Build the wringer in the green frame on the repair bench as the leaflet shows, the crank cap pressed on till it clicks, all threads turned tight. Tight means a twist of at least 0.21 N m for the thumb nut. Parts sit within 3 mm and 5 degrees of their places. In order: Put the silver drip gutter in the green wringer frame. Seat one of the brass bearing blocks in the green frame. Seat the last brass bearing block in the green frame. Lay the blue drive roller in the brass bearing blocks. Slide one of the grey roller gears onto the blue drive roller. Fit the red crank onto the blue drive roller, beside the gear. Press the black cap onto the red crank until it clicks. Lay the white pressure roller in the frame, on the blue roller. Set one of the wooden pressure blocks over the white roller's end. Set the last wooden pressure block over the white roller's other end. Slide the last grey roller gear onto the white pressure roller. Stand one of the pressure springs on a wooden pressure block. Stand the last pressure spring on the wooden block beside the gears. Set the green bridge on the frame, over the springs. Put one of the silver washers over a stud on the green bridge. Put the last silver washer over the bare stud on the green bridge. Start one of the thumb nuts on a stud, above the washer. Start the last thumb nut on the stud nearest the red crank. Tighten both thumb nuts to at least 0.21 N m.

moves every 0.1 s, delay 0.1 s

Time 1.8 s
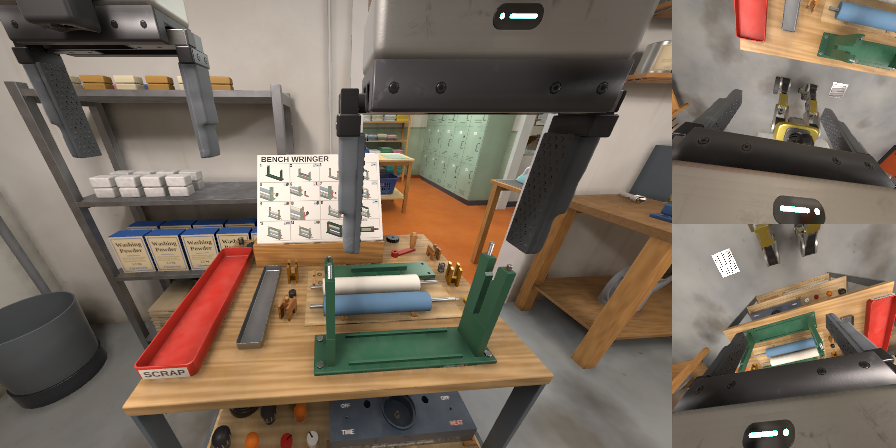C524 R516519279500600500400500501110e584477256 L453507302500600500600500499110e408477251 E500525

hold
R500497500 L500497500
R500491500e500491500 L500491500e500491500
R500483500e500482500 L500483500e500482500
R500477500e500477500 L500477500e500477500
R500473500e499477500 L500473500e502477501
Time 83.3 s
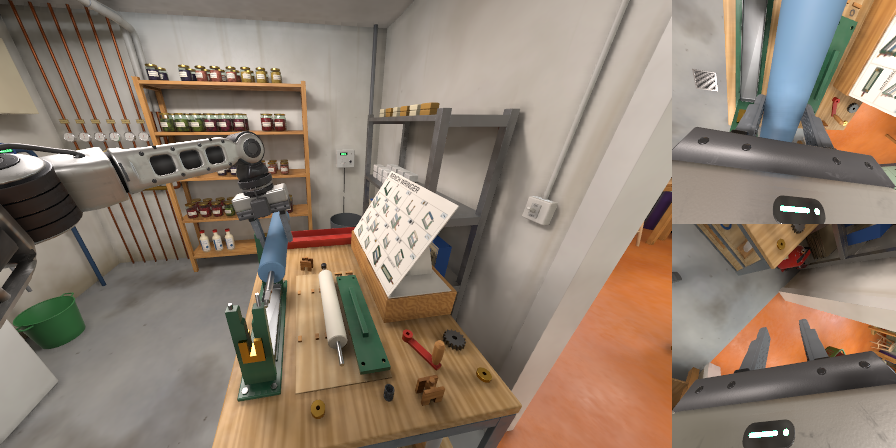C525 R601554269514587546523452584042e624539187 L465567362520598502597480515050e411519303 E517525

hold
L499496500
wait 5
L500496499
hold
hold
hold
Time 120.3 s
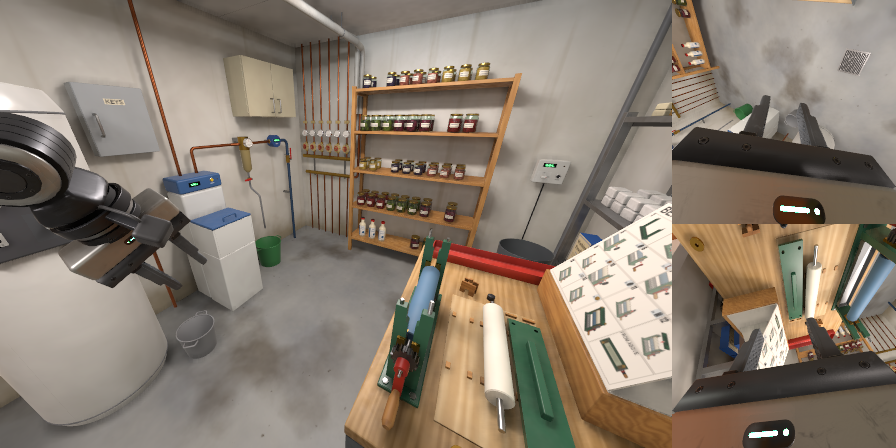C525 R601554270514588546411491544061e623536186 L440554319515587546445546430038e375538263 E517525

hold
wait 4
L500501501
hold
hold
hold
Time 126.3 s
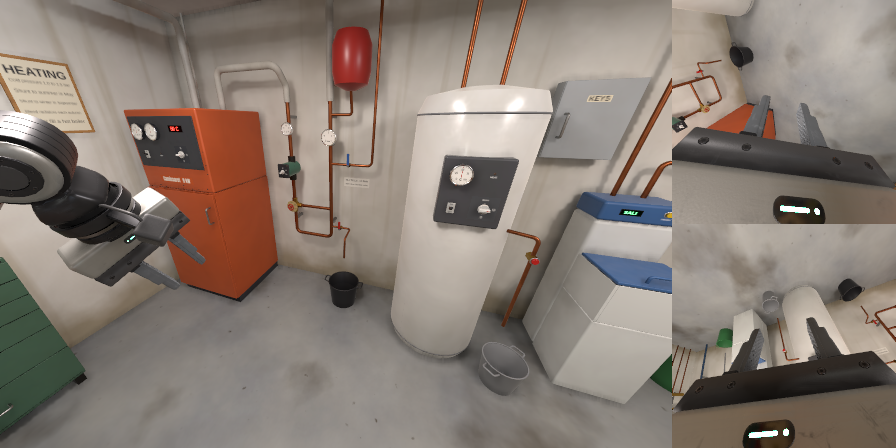C524 R602554270514588546411491544061e623536186 L439554319514588546445546430038e375538263 E517525

R501500500 B522499462
B524499457
B527499452
B530499448
B533499444
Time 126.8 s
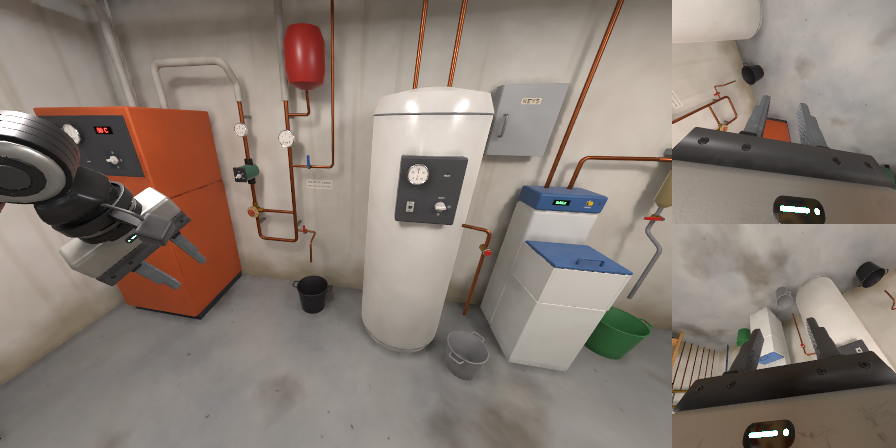C524 R602554270514588546411491544061e623536185 L440554320514588546445546430038e375538263 E517525

B535498440
L501500500 B537498435
R501501499 B538497432
B540497429
B542497426
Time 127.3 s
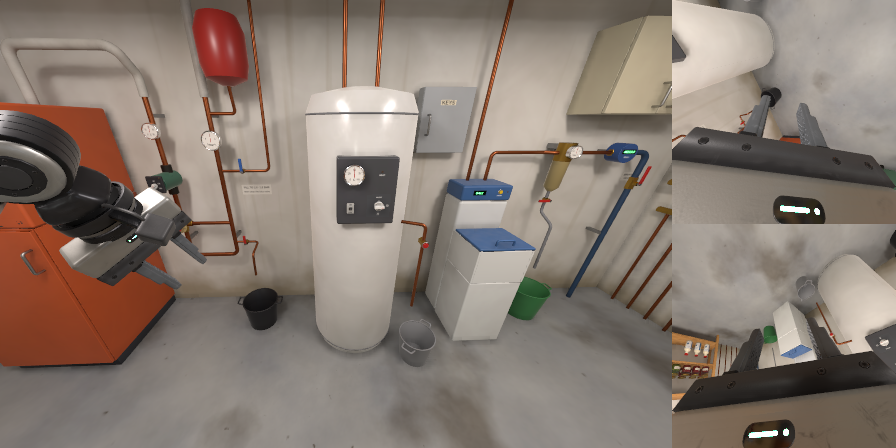C524 R602554269514588546411491544061e623536185 L440554320514588546445546430038e375537263 E517525

B544497422
B546497420
B547497418
B548496417
B548496415
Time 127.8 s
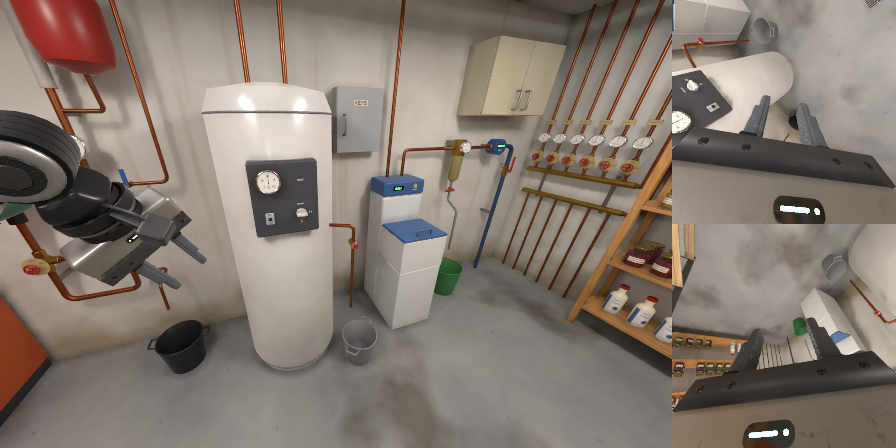C525 R602554269514588546411491544061e623536185 L440554320514588546445545430038e375537263 E517525

B549496414
B549496413
B549496413
B549496413
L501499500 B549496413
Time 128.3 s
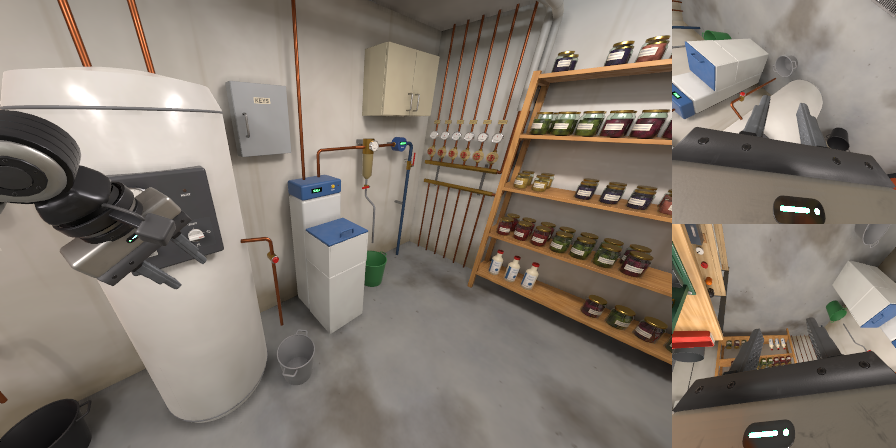C525 R602554269514588546411491544061e623536185 L440554320514588546445545430038e375537263 E517525

B549496414
B549497415
B548497417
B546496419
B545496421
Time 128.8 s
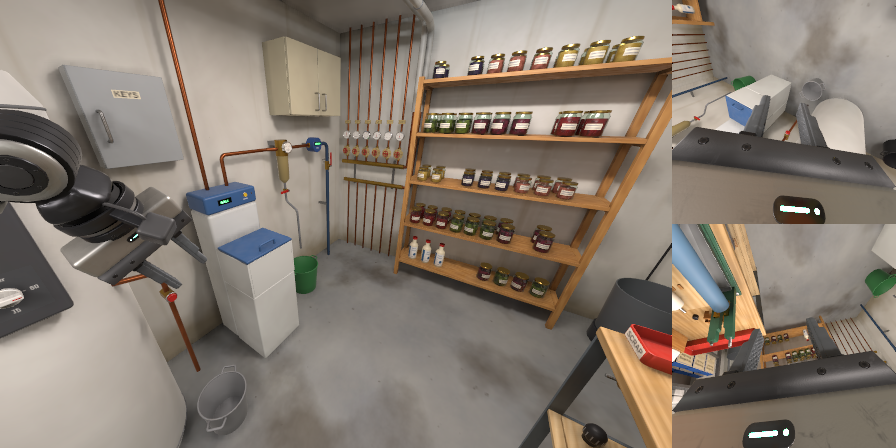C525 R602554269514588546411491544061e623536185 L440554320514588546445545430038e375537263 E517525

B544497423
B542497425
B540497428
L500500499 B539498432
B537498436
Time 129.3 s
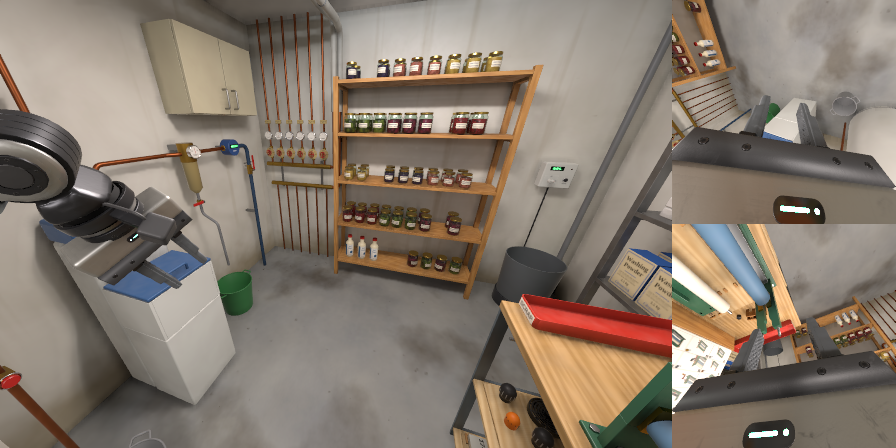C524 R602554269514588546411491544061e623536185 L440554320514588546445545430038e375537264 E517525

B534498440
B532498444
L500499499 B529499448
B527499453
B524499458
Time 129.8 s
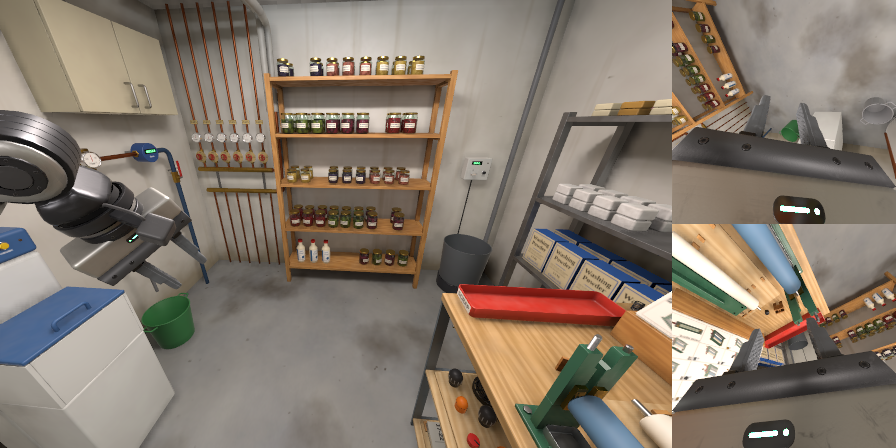C525 R602554269514588546411491544061e623536185 L440554320514588546445545430038e375537263 E517525

R500500500 B521499463
L500500499 B518500467
B516500473
R499499500 B513500478
L499500500 B509500484
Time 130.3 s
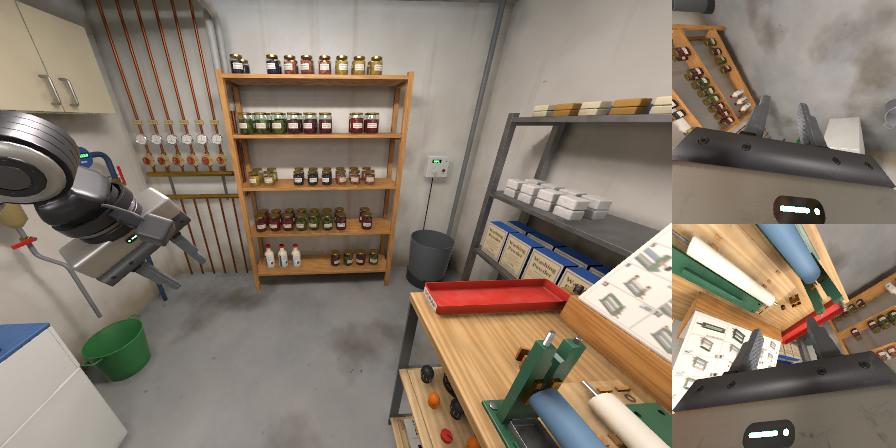C525 R602554269514588546411491544061e623536185 L440554319514588546445545430038e375537263 E517525

R500500501 L499499499 B506500489
hold
B506500499
B515500500
B523500500
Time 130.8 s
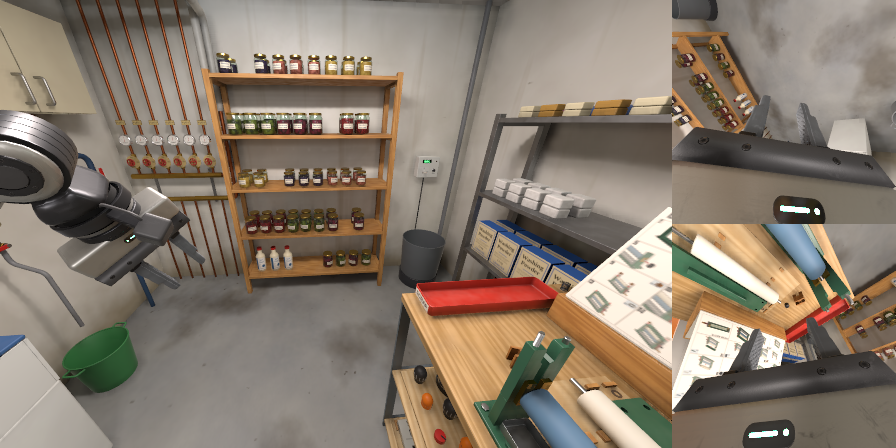C524 R602554270514588546411491544061e623536186 L439554320514588546445546430038e375538264 E517525

B520500500
B510500497
B501500486
B498500474
R500500499 L501500500 B499500470
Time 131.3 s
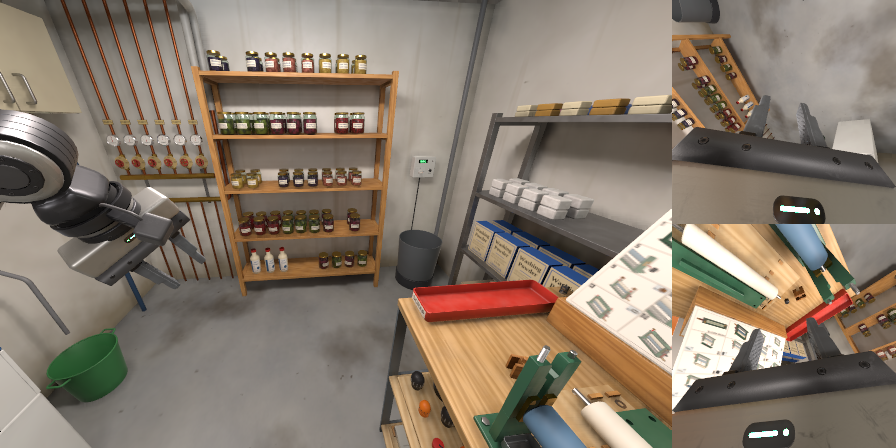C524 R602554270514588546411491544061e623536186 L439554319514588546445546430038e375538263 E517525

B500500480
hold
hold
L499500500
hold
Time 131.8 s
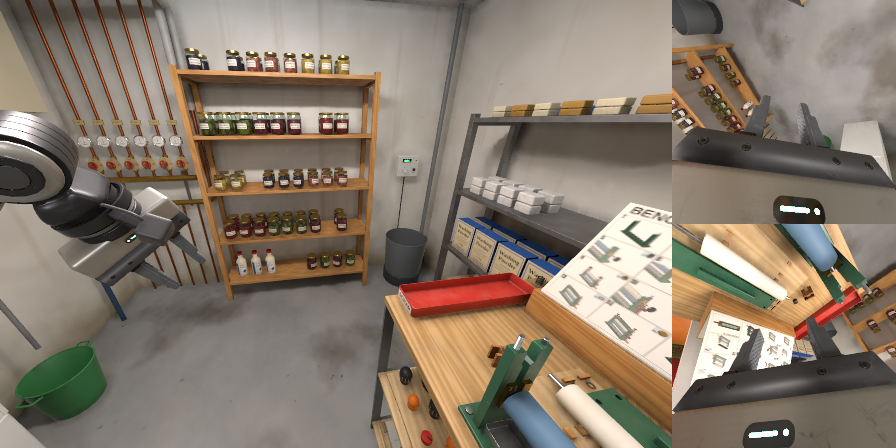C524 R601554270514588546411491544061e623536185 L439554319514588546445546430038e375538263 E517525

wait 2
E497500
E482500
E455500
E421500
E390500
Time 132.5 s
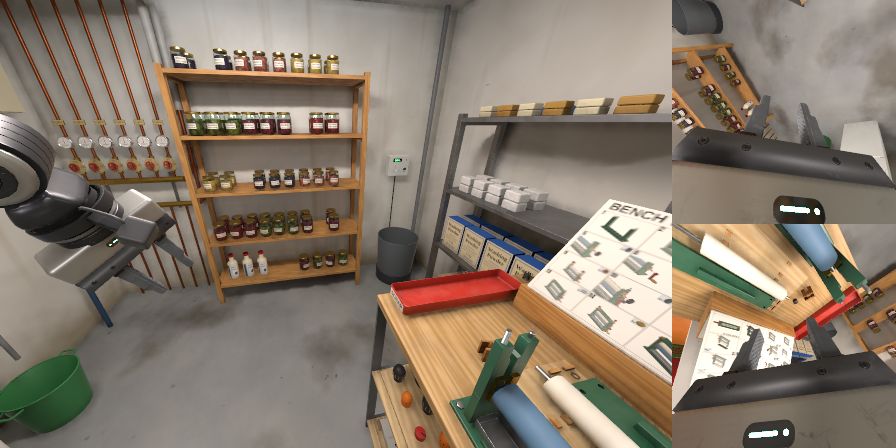C524 R596554280509588547407491535061e626536199 L429554313509588547453546424038e371538250 E511525

E367500
E355500
E354500
E366500
E389500
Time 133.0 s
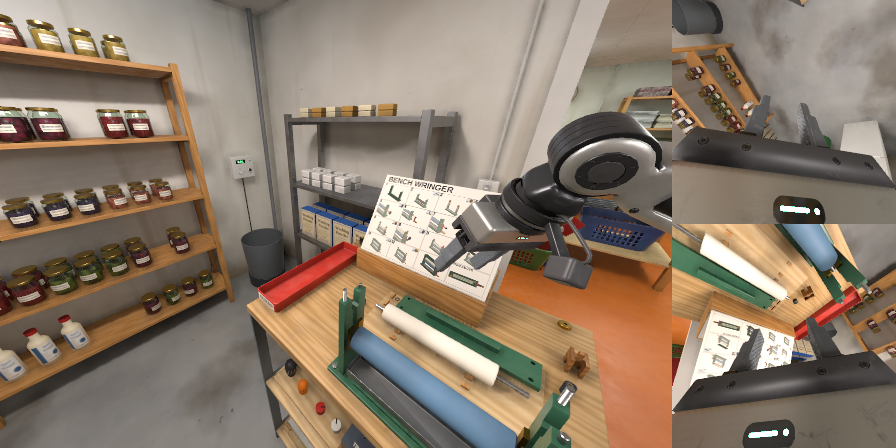C525 R533554330476588542407491465061e610536289 L386554245476588542514546412038e384538160 E469525

E422500
hold
hold
hold
hold
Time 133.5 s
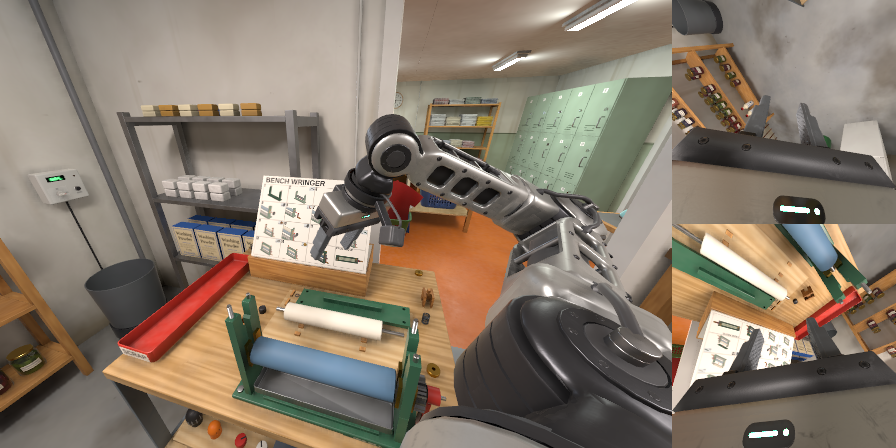C525 R495554336463588531424491436061e581536322 L385554207463588531543546422038e411538125 E450525

hold
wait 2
R489508506499502499500
R476517514498505498479
R465525521498509497500
R459529524497513497500
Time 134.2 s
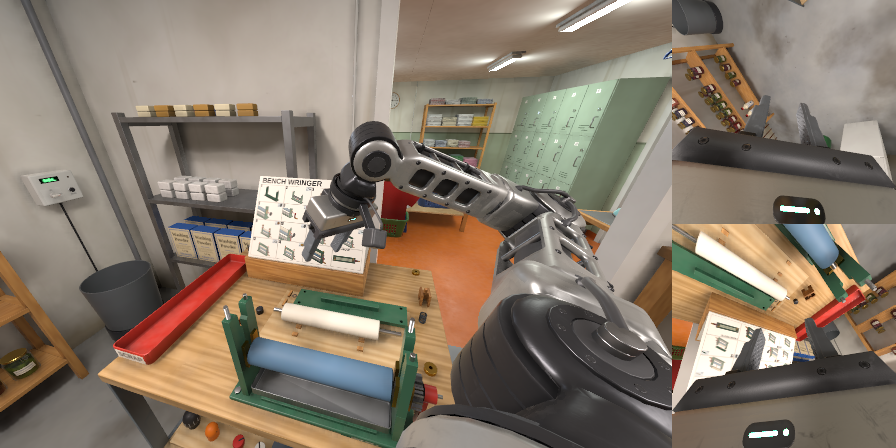C525 R488559340467589531421491440040e572534329 L385554206463588531543546422038e411538125 E450525

R456531525497515497500
R455532526497516496500
R456532526498516496500e443504517
R456532525498516496500e443505511
R457533525499516496500e443506508
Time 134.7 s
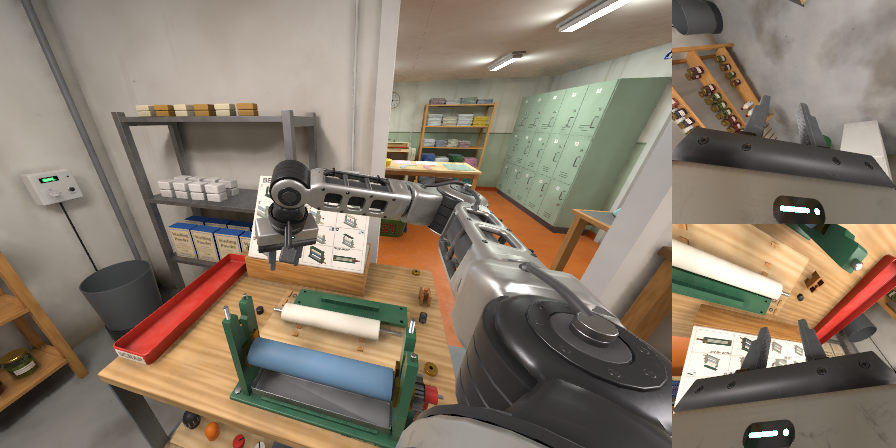C525 R465576353483593533407495464040e543537339 L385555206463588531543546422038e412538124 E450525

R457535525499515496500e444510502
R459537524500512498500e448512498
R464542521500509499500e454514495
R475549516501505499500
R487554511
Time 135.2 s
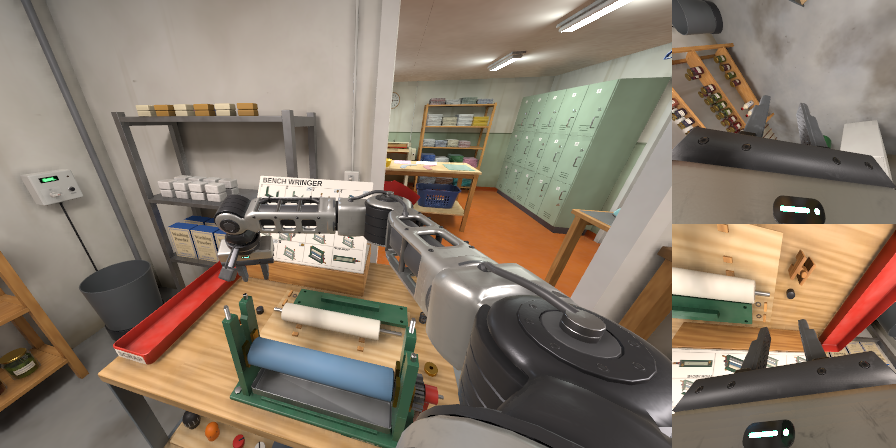C525 R444596365496594533401500486040e517543339 L385553206463588531543546422038e411537125 E450525

R495550510
R498541510
R499528509
R500517506
R500508503
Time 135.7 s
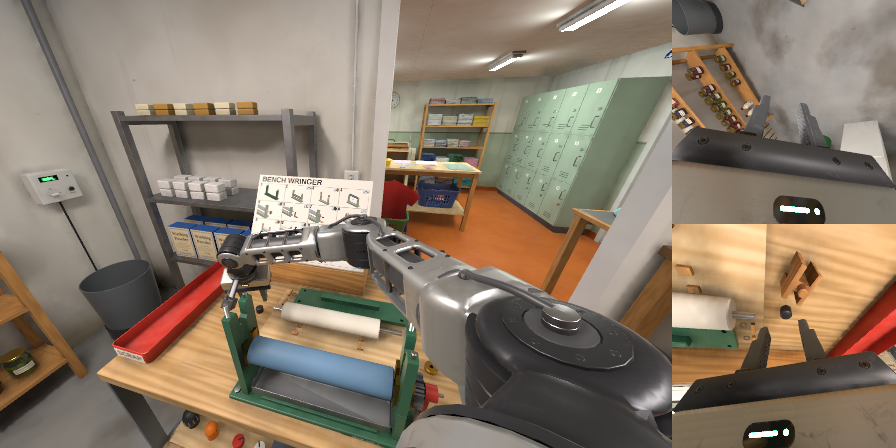C525 R442617370496594534401501487040e513551336 L385553206463588531543546422038e411537125 E450525

hold
hold
hold
hold
R498510505
R496521509500500501500
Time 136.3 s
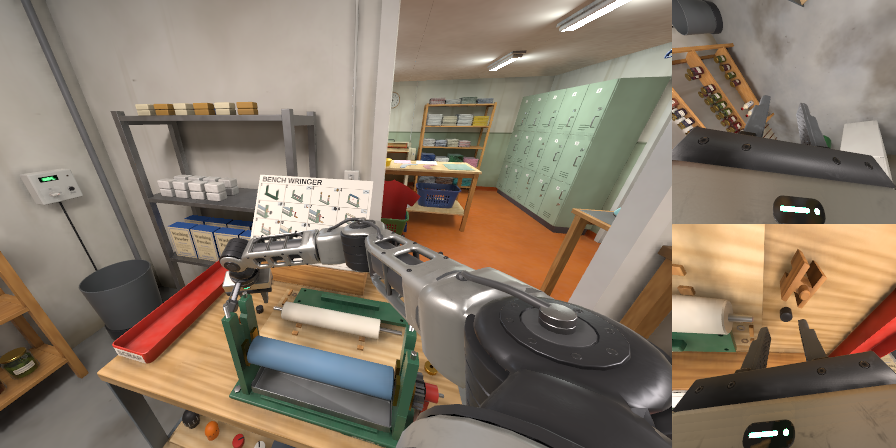C525 R441620372496594534401500487040e512552336 L385553206463588531543546422038e411537125 E450525

R497527510
R498524509
R499517506
R499511504
R500506502
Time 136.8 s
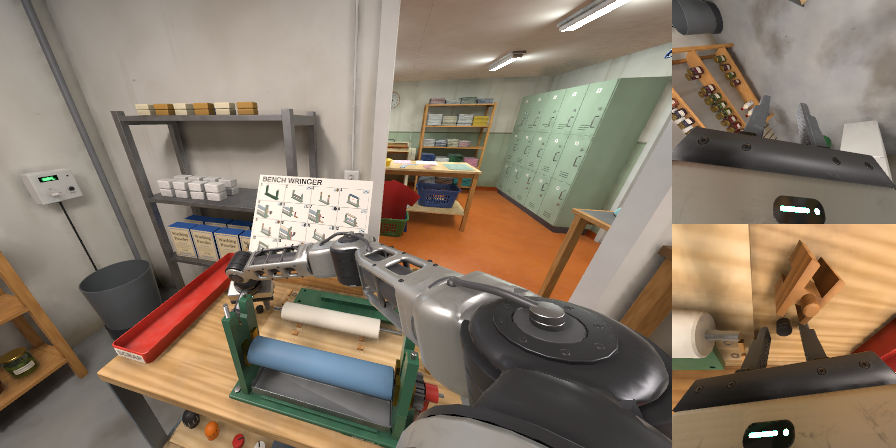C525 R440631376495594534401500487040e508558333 L385553206463588531543546422038e411537125 E450525

hold
hold
hold
R500500501500500500460
hold
hold
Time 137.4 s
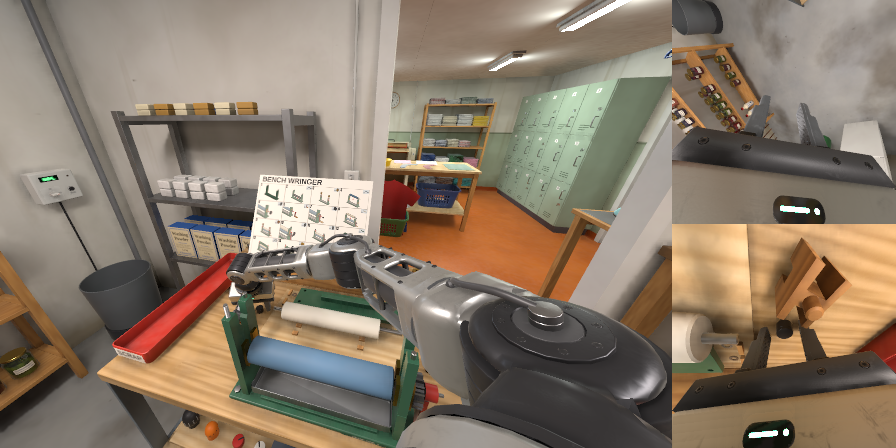C525 R440632376495594534401500486040e508558333 L385553206463588531543546422038e411537125 E450525

hold
hold
hold
hold
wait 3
R500489500
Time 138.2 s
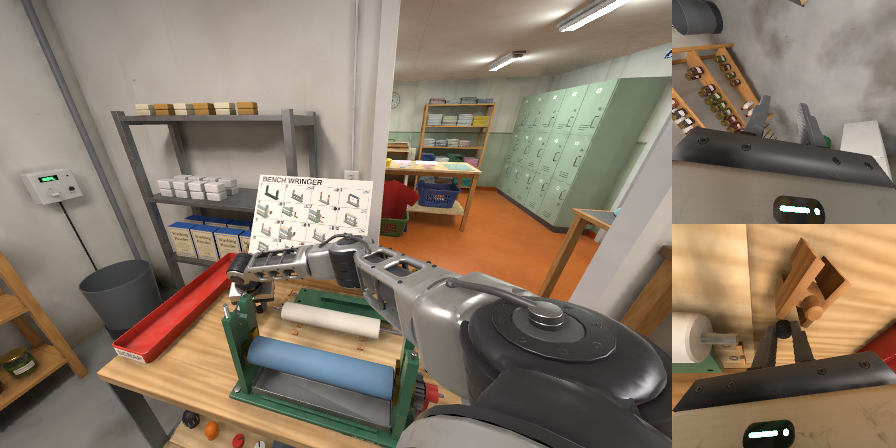C525 R440632376495594534401500486021e508558333 L385553206463588531543546422038e411537125 E450525

R500477499
R502463497
R507456492e515477511
R514454483
R521459473
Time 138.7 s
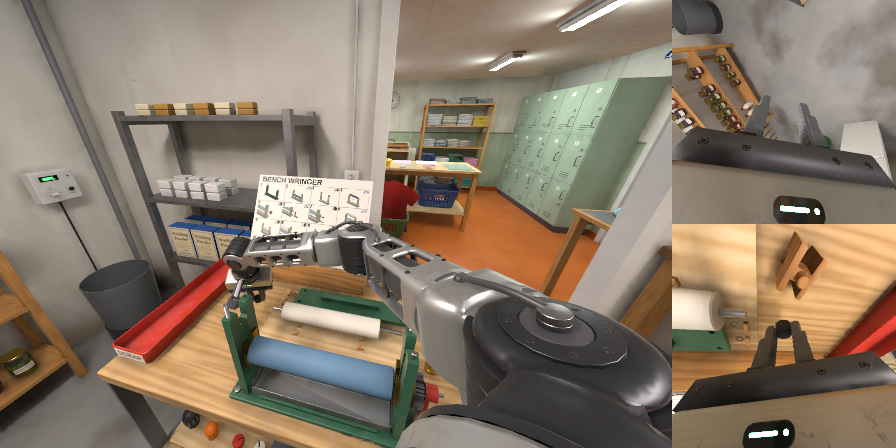C525 R441617374495594534401499486021e513551336 L385553206463588531543546422038e411537125 E450525

R526463467
R527469466
R523482471
R516496475
R512506482
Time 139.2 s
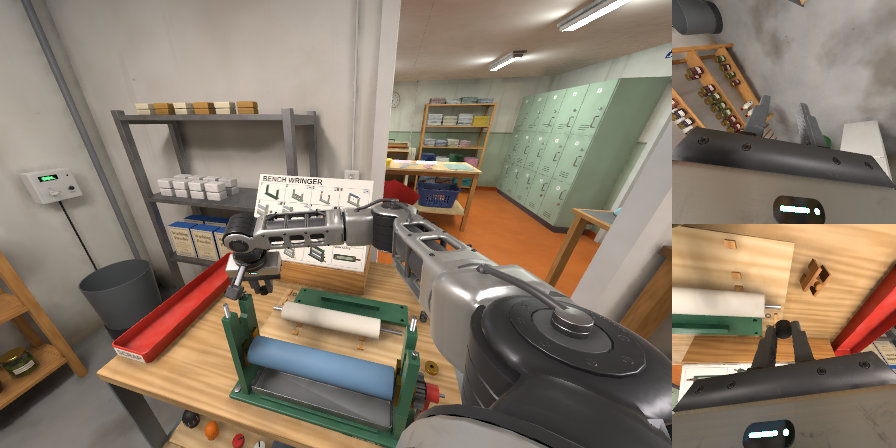C525 R454599358499594533400501493021e528544339 L385553206464588531543545422038e412537124 E450525

R509510486
R506509491
hold
hold
hold
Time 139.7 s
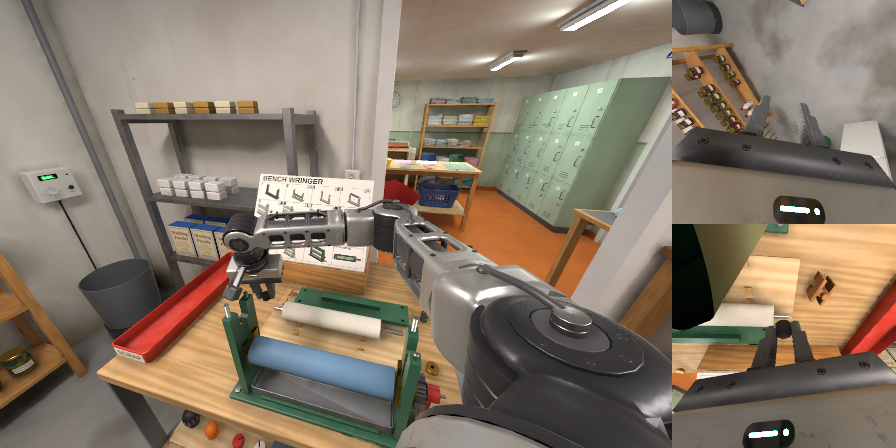C525 R455601356501596527400502497021e527544339 L385553206464588531543545422038e412537124 E450525

B500500498
B500500491
B500500480
L503498499 B500500468
R512507500 B500500458
R517509505 B500500449
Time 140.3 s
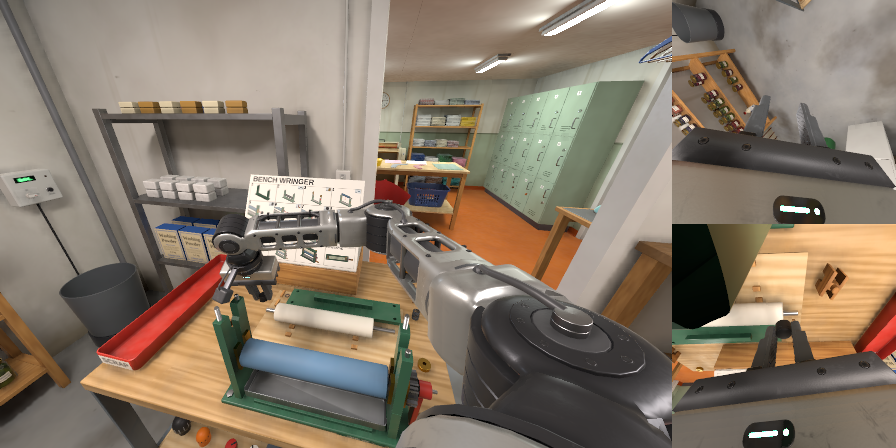C524 R453600354507595530400505506021e524544339 L385554206464588531543545422038e411537127 E450525

R509499502499499500500 B500500504
R511501507499496504500 B500500516
B500500514
R507503505497494504500
hold
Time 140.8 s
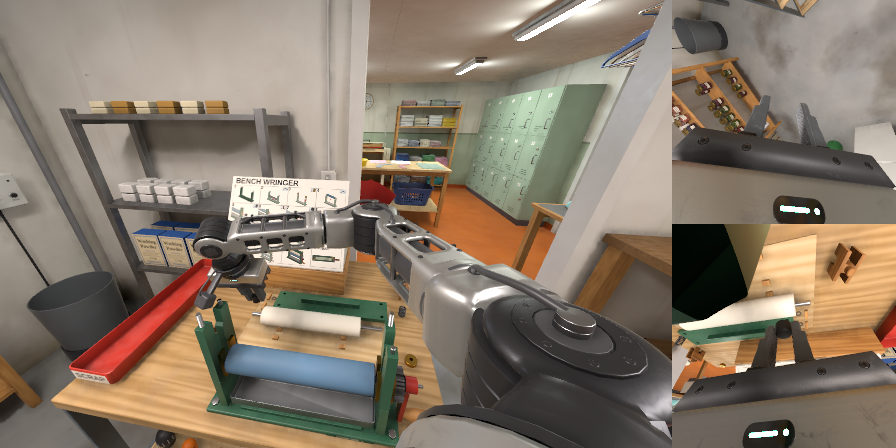C525 R452599353509595531401507509021e519544339 L385553206464588531543545422038e412537125 E450525

hold
hold
hold
hold
hold
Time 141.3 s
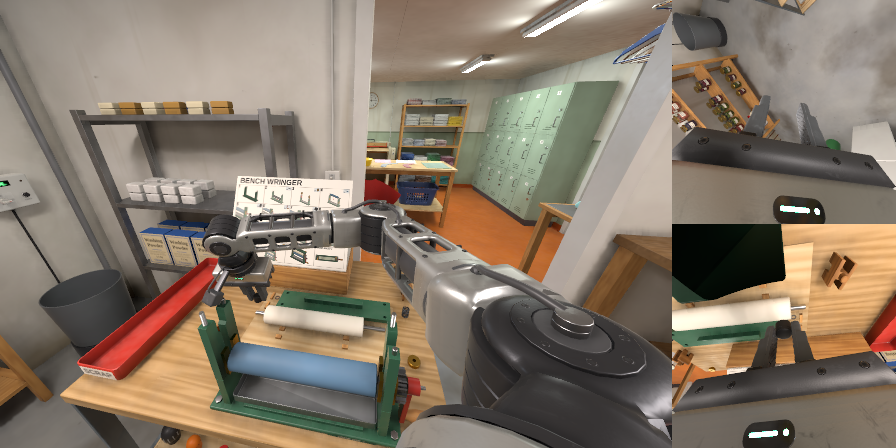C525 R451599353505595531400504506021e520544339 L385553206463588531543546422038e411537125 E450525

R500500500500500500500
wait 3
R499500500
hold
B500500495
B500500486
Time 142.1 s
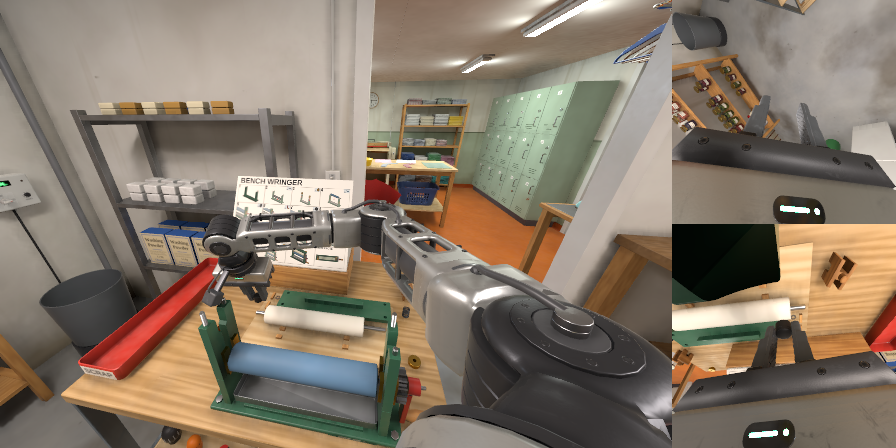C525 R451599353505595531400504506021e520544339 L385553206463588531543546422038e411537125 E450525

B500500475
R504502504 B500500464
L501499503 B500499453
B500499444
R495500495499501501500 B500500530
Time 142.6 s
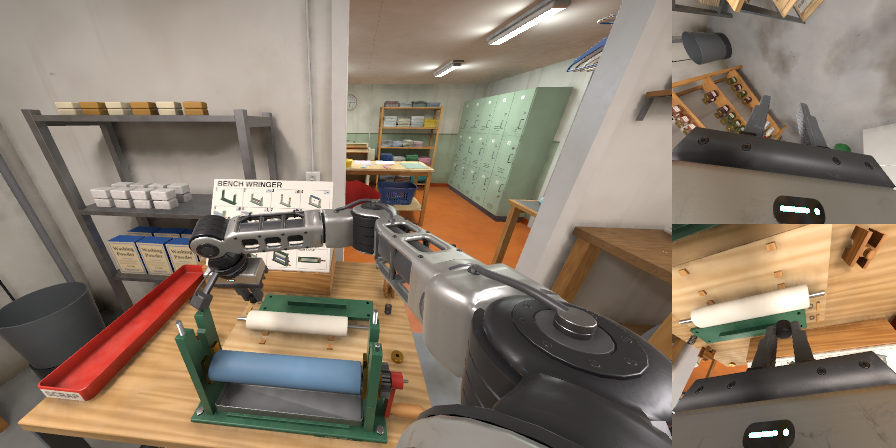C524 R451597353508594533401506509021e519544340 L385554207464588531543546422038e412537126 E450525

R487492485 L500500497 B500501566
L495503490
L499501498 B500501506
R501504503 L503498508
hold
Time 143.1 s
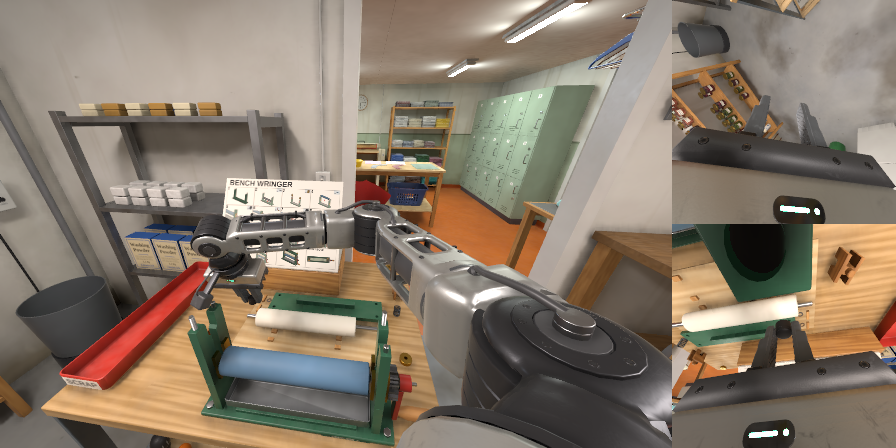C525 R449598350508595532401505509021e516544338 L385552206463588531543546422038e411537124 E450525

hold
hold
hold
hold
hold
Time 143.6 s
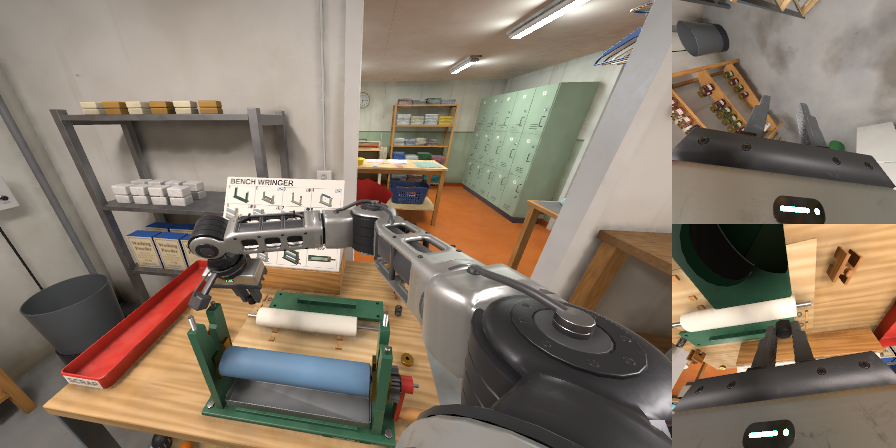C525 R449597350508594532401505510021e516544338 L385553206463588531543546422038e411537125 E450525

hold
hold
hold
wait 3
R491489501
R484476502
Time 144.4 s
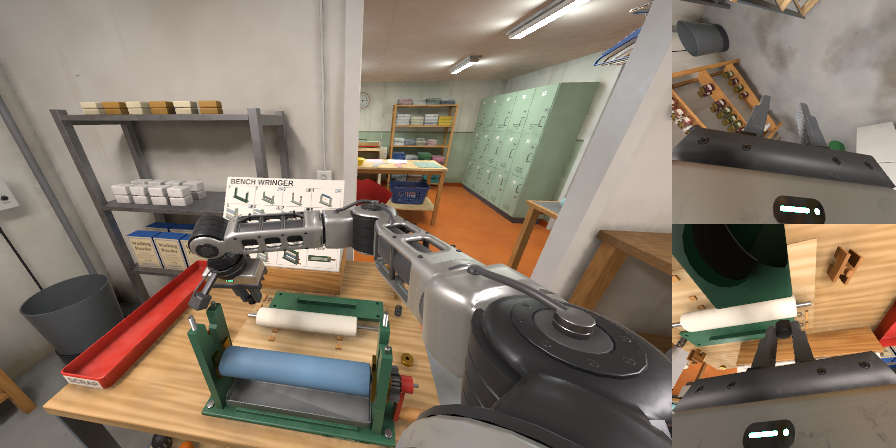C525 R448597350508594532401505510021e515544338 L385553206463588531543546422038e411537125 E450525

R487466502
R496464501
R500471500
R500482500
R500492500
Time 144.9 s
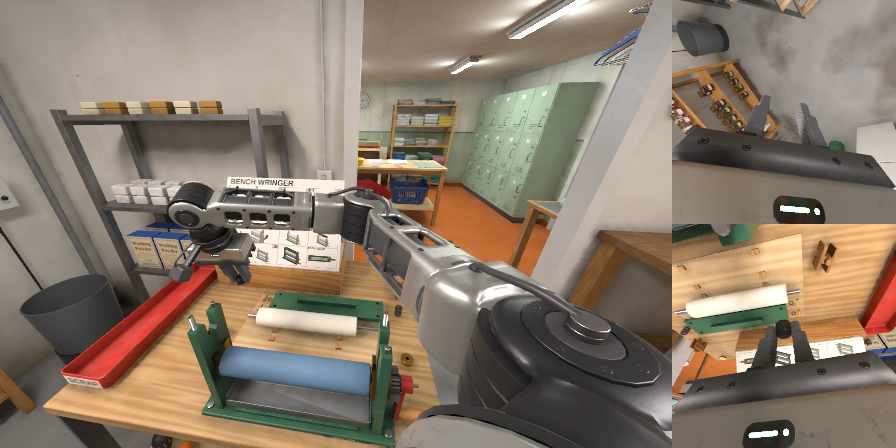C525 R444581351508594532401505510021e511538337 L385553206463588531543546422038e411537125 E450525

hold
hold
R500500500
hold
B500500494
B500500484
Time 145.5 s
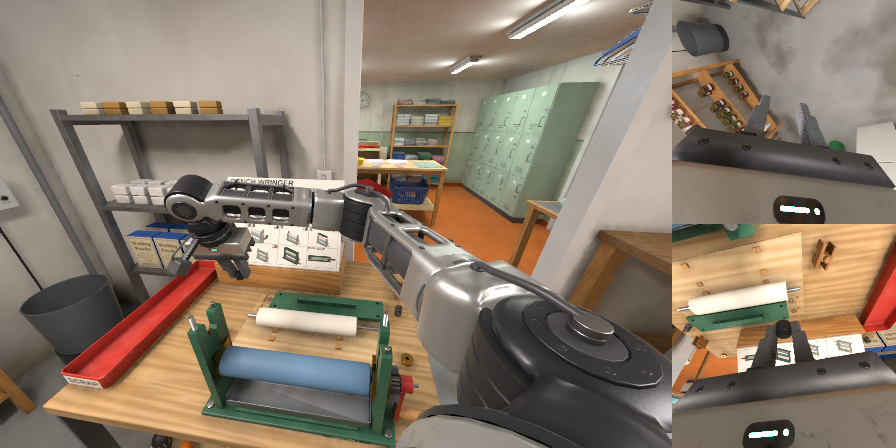C525 R444580351508594532401505510021e512537337 L385553206463588531543546422038e411537126 E450525

B500500471
R501500501 L500500501 B500500460
B500500450
L500500501 B500500442
R501500500 B500500434
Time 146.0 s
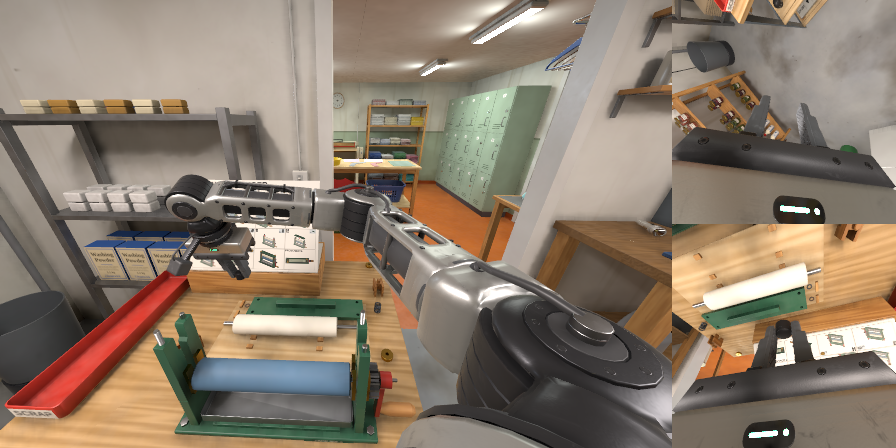C525 R444580351508594532401505510021e515537337 L385553207463588531543546422038e409537128 E450525

B500500428
B500500424
L500500501 B500500422
B500500422
B500500423
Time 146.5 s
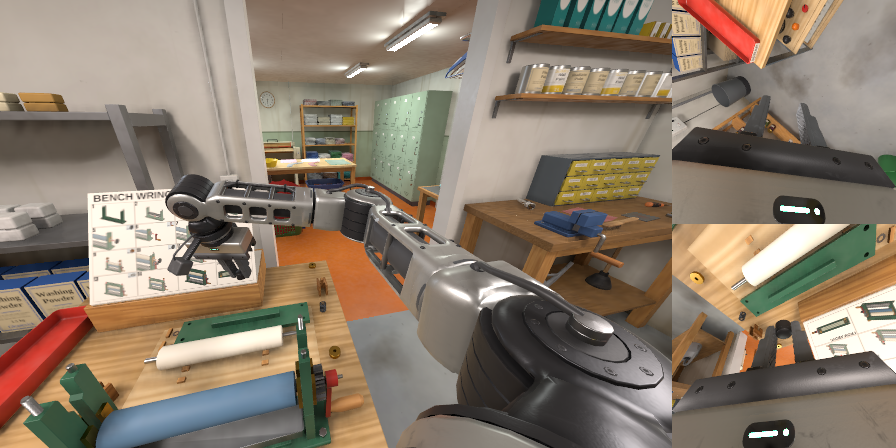C525 R445580351508594532401505510021e516537337 L385553207463588531543545422038e408536128 E450525

B500500426
B500500431
R500500500 B500500439
B500500447
L500500499 B500500456
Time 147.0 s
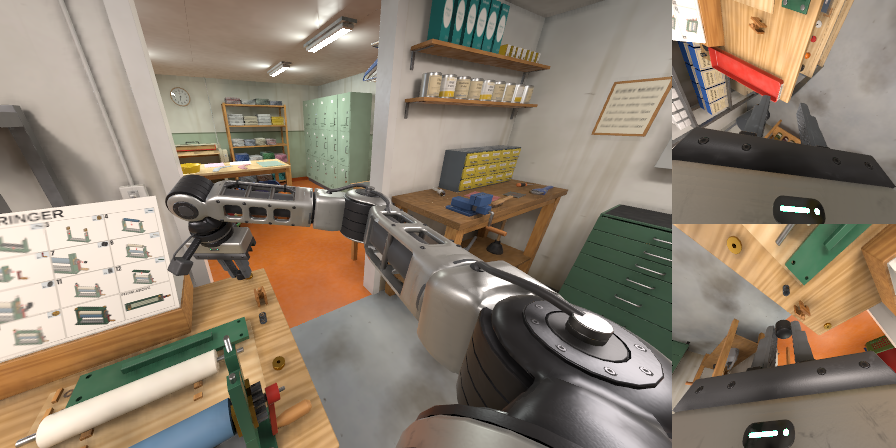C525 R445580351508594532401505510021e514537337 L385553207463588531543545422038e409536127 E450525

R499500500 B500500466
L500500499 B500500478
R499500499 L500500499 B500500490
R499500499 L500500498
R499500499
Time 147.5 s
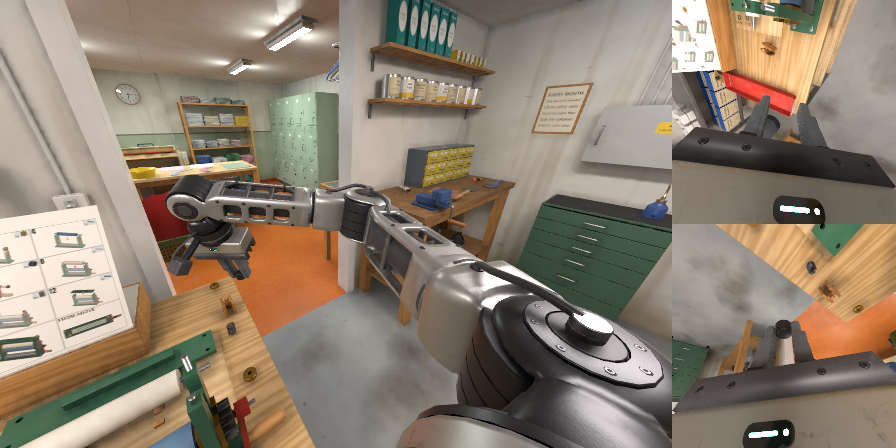C525 R444580351508594532401505510021e512537337 L385553207463588531543545422038e411537125 E450525

hold
hold
hold
E513500
E539500
E574500
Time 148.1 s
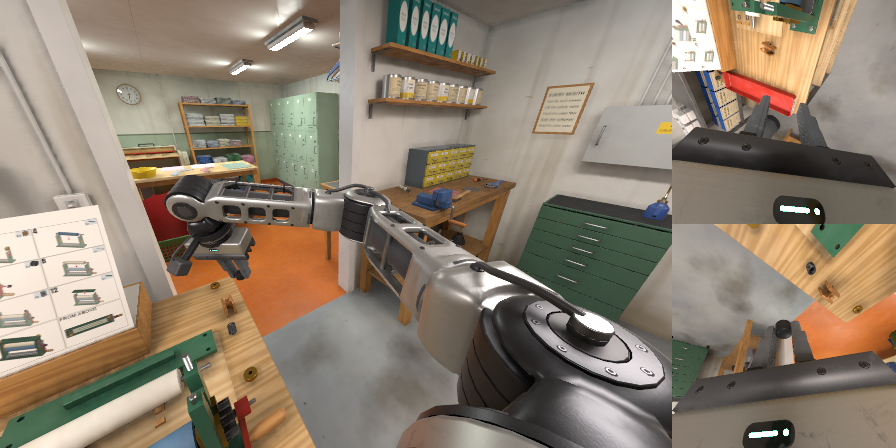C525 R445580351508594532401505511021e512537337 L385553207464588531542546422038e410537126 E450525

E605500
E626500
E630500
E618500
E590500
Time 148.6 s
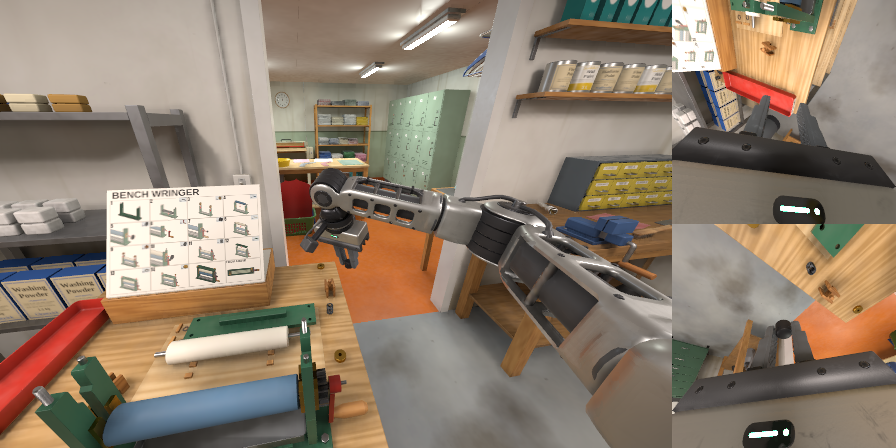C525 R527580359525594522424505564021e575537309 L396553273487588546491546411038e371537192 E484525

E554500
hold
hold
hold
hold
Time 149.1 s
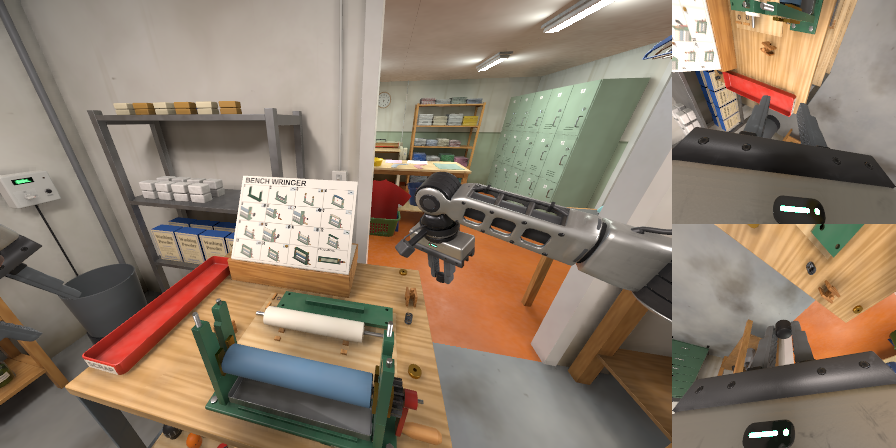C525 R560580347529594515442505581021e594537288 L412553297499588548469546416038e368537224 E499525

hold
hold
R499507488501504507500
R498515475503509516500
R498520466503514523500
R497521463502516529500
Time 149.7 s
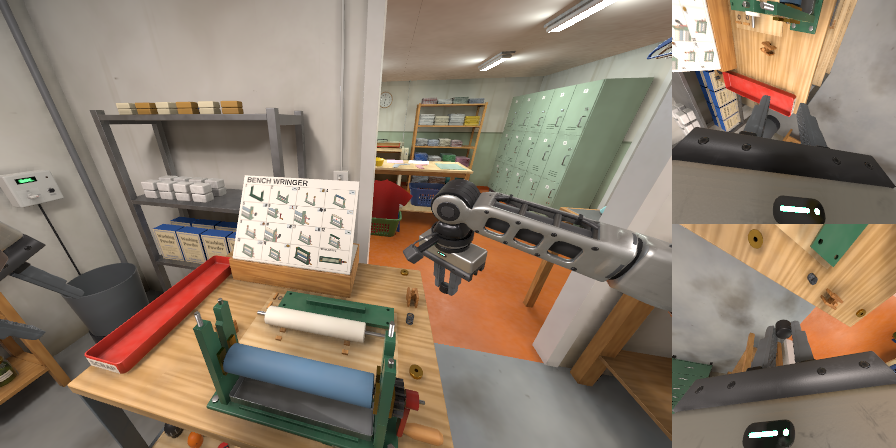C525 R559585338512598516452491588021e604542280 L412553297499588548469546416038e368537224 E499525

R495520463500518531500
R495518464498519532500
R495516466496518532500
R495515467493517532500
R495514468491516532500
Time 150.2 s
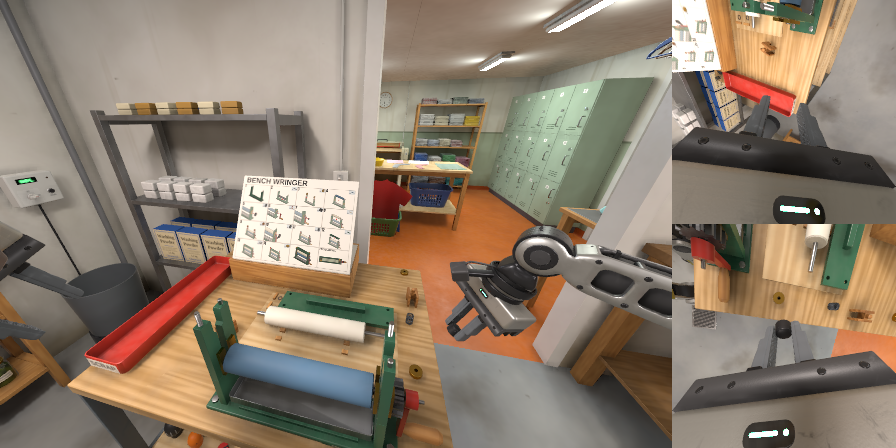C525 R557595319462591516493480598021e622548253 L412553297499588548469546416038e368537224 E499525

R495513468489515532500
R495513467487514532500
R494513467485513532500
R493514466483511530500
R491513467483509529500
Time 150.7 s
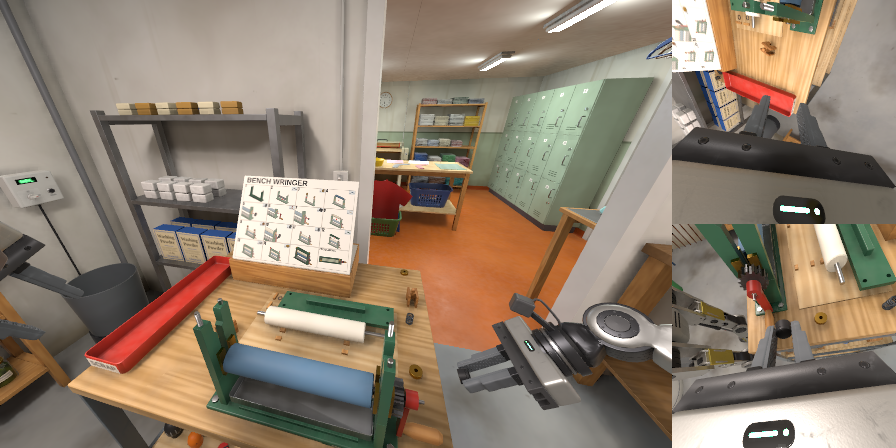C525 R553602301420559512522510597021e627543234 L412553297499588548469546416038e368537224 E499525

R484510475484507525500
R477506485487504520500
R478502495491502514500
R484499500494501509500
R492498501
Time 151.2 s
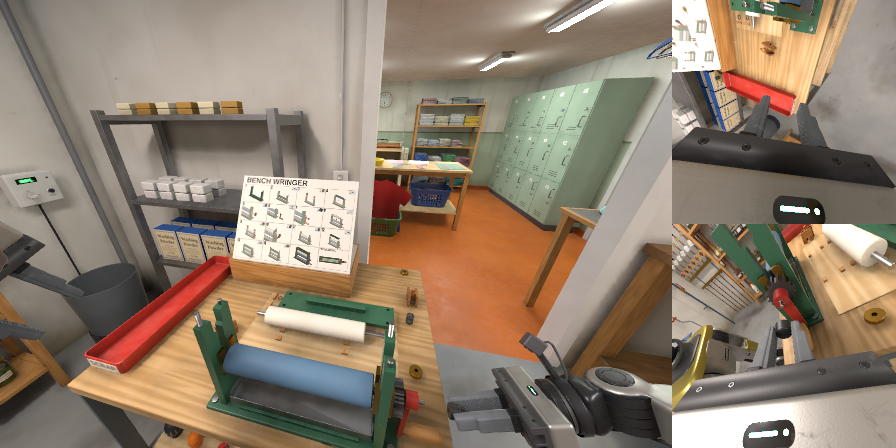C525 R544605294406533510522536590021e627548235 L412553297499588548469546416038e368537224 E499525

hold
R500500500
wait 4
R494500502
R488500505e498504508
R486500506500499500500e497506510
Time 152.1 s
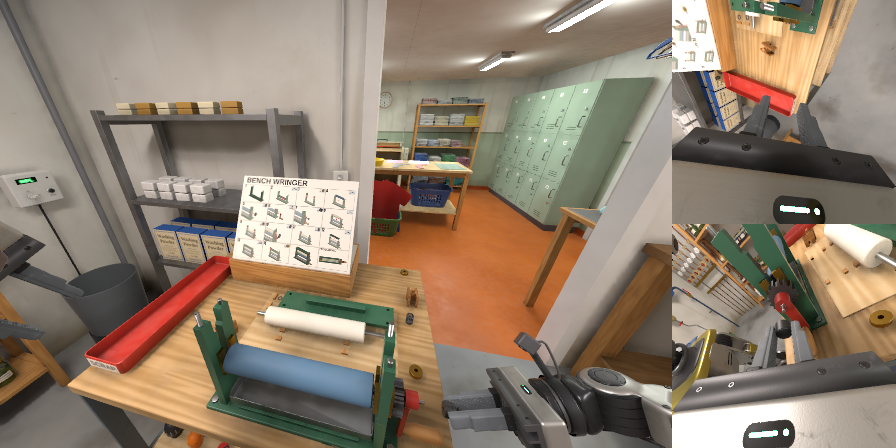C525 R541604295406532509521538590021e626550238 L412553297499588548469546416038e368537224 E499525

R487500506e497505510
R488500504e497506508
R489500503
R490500502
R487500502
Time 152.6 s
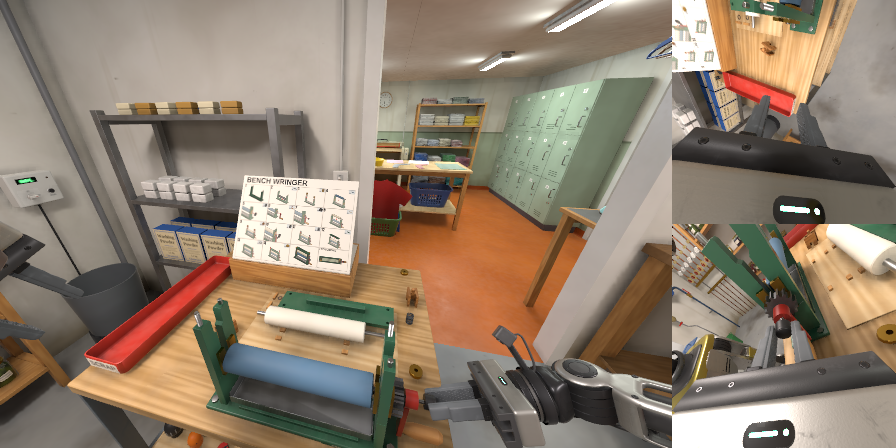C525 R536604297406532508521538590021e624553241 L412553297499588548469546416038e368537224 E499525

R486500502
R484500502500500501500
R490500502 L498501500
L500500500
hold
